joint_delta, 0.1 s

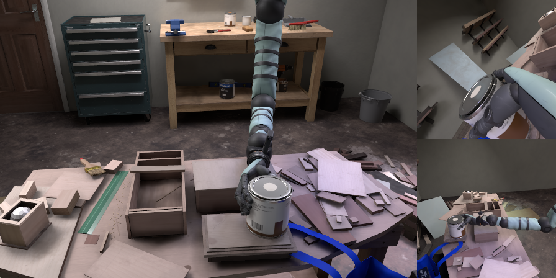R joints 1 23 75 0 -15 84, 742 26 132, 79 59 -16, 60 -80 0, 96, tips 14 -12 123, 26 109 121, 5 109 121, -17 110 120, -40 105 100. Torso joints 227. Base. Camera 1453 -13 662, -87 -14 -47, -16 99 -1

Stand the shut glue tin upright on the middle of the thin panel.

R499500499501500500500t501489495i500504499m500504501r500502498l499503499 B500500500
